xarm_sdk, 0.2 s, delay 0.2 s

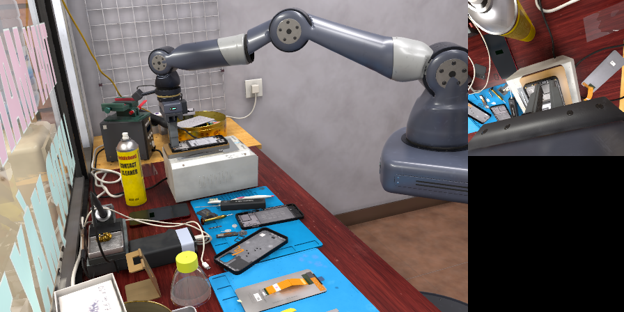R 720 182 155, 0 1 -100, 71 -70 0, 16. Camera 36 1056 517, 46 -81 -36, -88 -47 -7
arm.set_servo_cartesian([720.0, 181.7, 155.0, -180.0, -0.4, 45.5])
arm.set_gripper_position(126)

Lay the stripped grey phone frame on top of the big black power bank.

arm.set_servo_cartesian([720.5, 182.2, 187.4, -180.0, -0.5, 45.5])
